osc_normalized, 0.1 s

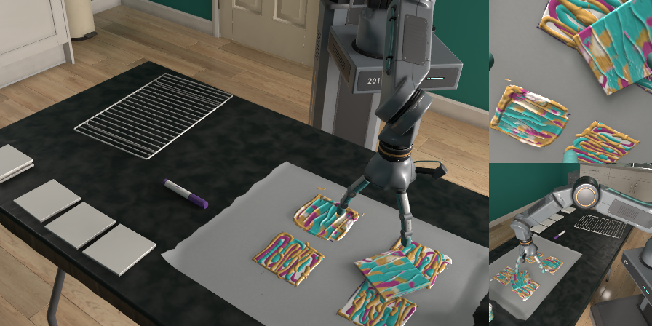R 667 -179 97, -3 2 -100, 71 -71 -4, 142, tips 0 -82 147, 71 41 147, -71 41 147. Camera 1498 -569 839, -81 10 -58, 12 99 2

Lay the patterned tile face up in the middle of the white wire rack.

[0.058, 0.037, -0.032, 0.002, -0.004, -0.109, -1.00, 0.000, 0.000, 0.000, 0.000, 0.000, 0.000, 0.000, 0.000, 0.000]
